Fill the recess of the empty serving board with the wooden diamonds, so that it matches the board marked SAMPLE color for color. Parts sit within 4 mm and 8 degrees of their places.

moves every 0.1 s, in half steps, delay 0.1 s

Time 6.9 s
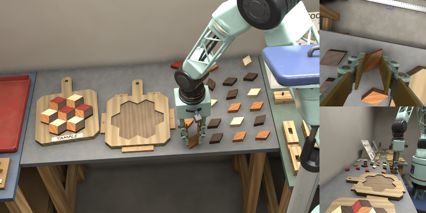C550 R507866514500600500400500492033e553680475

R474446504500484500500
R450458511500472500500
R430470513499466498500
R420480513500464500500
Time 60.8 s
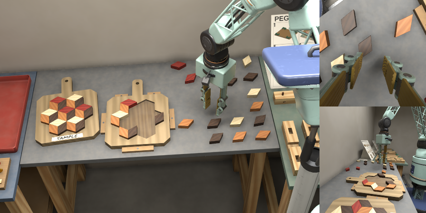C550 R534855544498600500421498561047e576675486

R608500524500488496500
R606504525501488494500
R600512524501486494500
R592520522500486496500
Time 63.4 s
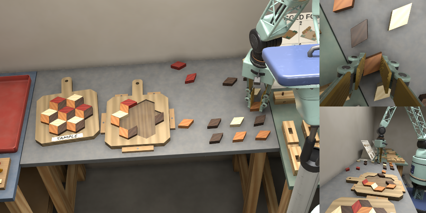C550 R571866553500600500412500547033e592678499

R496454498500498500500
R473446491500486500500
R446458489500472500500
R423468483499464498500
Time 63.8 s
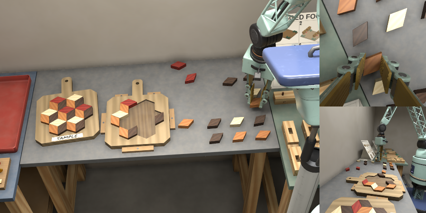C550 R568857552500600501408499540033e591673491

R413480479500464500500
R408492478498464501500
R408498478498464504500
R407502476498464504500
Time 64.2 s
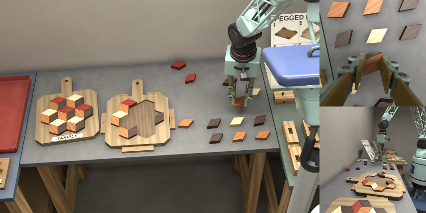C550 R549853547502600501401502514033e581673486

R407502476498464504500
R407502476498464504500
R408502478498464504500
R407500476500464504500
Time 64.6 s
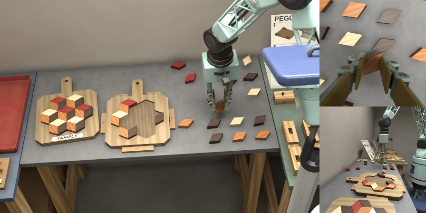C550 R529853542502600500401502487033e570676484

R405502477500464504500
R407502476498464504500
R406502479498464504500
R406502479498464504500
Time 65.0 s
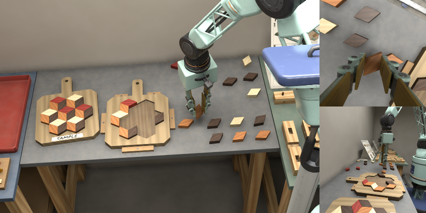C550 R509853537502600500408502461033e559679481

R408502478499464503500
R408502478499464503500
R407502476499464506500
R405504477499464506500
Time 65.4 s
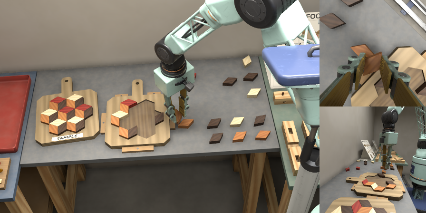C550 R489853532502600500422502437033e548684478

R408504478499464503500
R412508480499464503500
R419514480499466503500
R435514484500472504500
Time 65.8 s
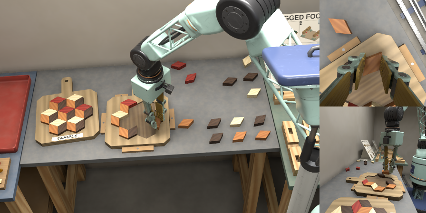C550 R470854528502600500442501419033e537690476

R452512488500480504500
R475506494500490504500
hold
hold
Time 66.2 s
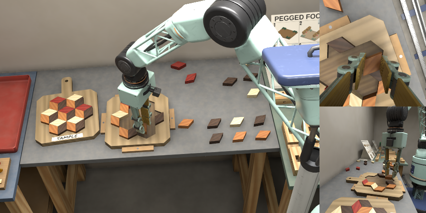C550 R461856525501600501452501412033e533693475

R501500502498500501500
hold
hold
R500508500
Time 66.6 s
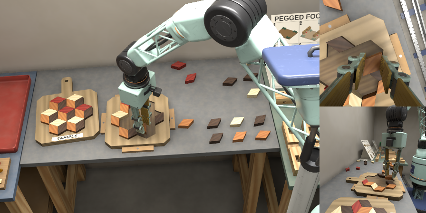C550 R461856525500600500453500412033e533693476

R502516499
R501526497
R499526498
R495520496
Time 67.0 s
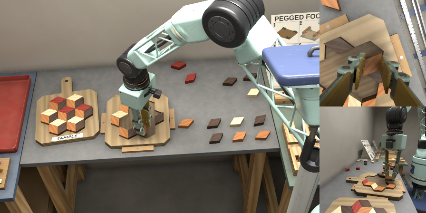C550 R461860525500600500452500412033e531695477

R493510493500500500513
hold
R499502498
hold
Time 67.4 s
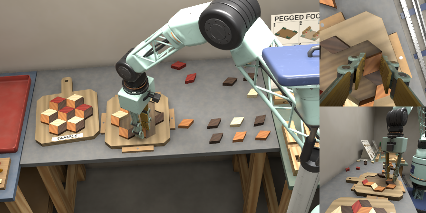C550 R460862524500600500452500412033e530696477

hold
hold
hold
hold
R508482505
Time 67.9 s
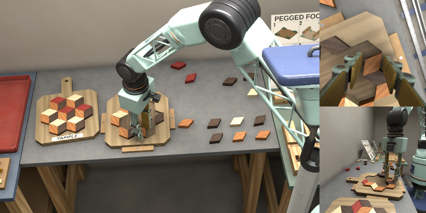C550 R460862524500600500452500412047e530696477

R519464512
R543460527500496500500
R566474541500494500500
R583488552500492500500
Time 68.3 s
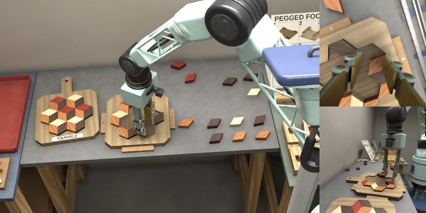C550 R467856528500600500454500411047e538690478

R589494555500492500500
R590498556499494498500
R593500557501494497500
R591500558501492497500
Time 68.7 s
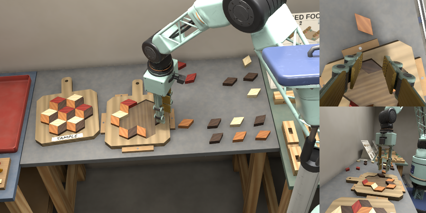C550 R483855539499600500458499409047e547687483

R593500557501492497500
R592500560501494494500
R591500558500494493500
R589500557498492489500
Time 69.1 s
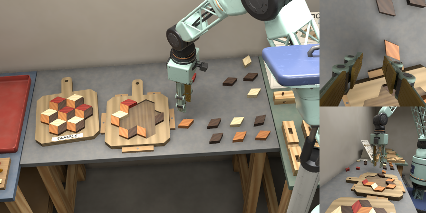C550 R506855553500600499464499407047e560685492

R589502557498492485500
R589502557498494482500
R590502559498494482500
R590500559498492485500
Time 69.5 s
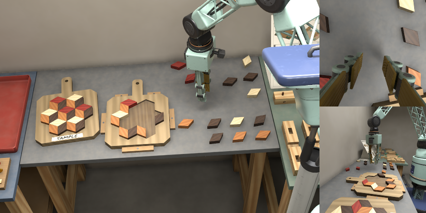C550 R523855564506600497468499405047e565687498

R589500557498492485500
R590500559499494484500
R590502559498494482500
R590500559498492482500
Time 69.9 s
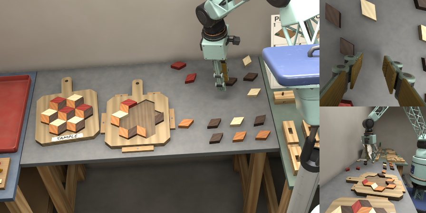C550 R544855578517598494474499403047e573691509

R587504559499492484500
R585510555501492487500
R577516551502492489500
R563516540503494493500
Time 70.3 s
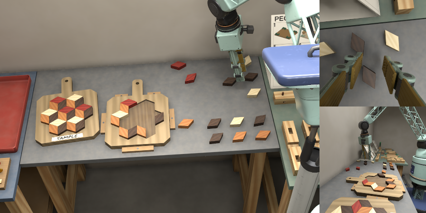C550 R563856590525597493479498402047e579695517

R545516530502496496500
R525510517
hold
hold
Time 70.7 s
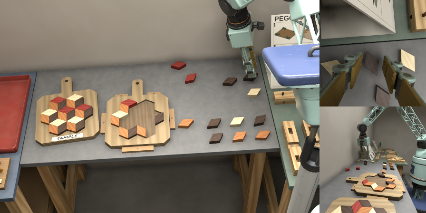C550 R572859595526596494481499402047e582697520

hold
R500516500502498499500
R502532499502496499500
R500532500
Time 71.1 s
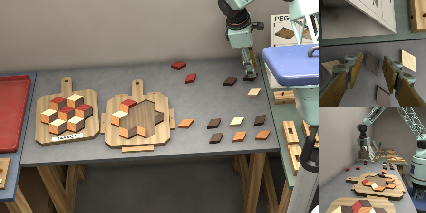C550 R572861595527596495483500402047e580698521

R499518498
R500508500
R500504500
hold
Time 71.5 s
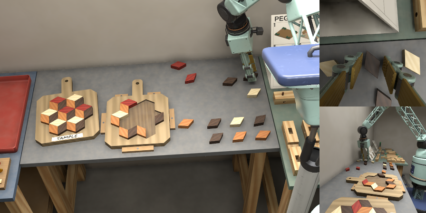C550 R572865595528596496483500401047e580700522

R498500501500500500478
hold
R500500500
hold
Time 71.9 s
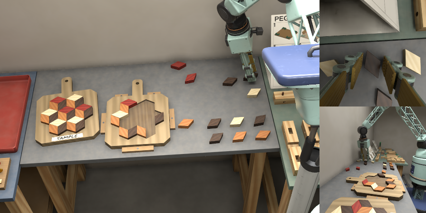C550 R571865595528596495483500401040e580700522

hold
hold
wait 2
R500476500
R496454498
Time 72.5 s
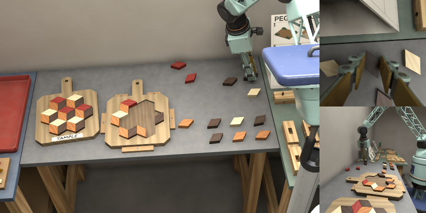C550 R571863595528596496483500401033e580699521

R474444481500494500500
R448454467500486500500
R427468452499482498500
R418482445499484498500
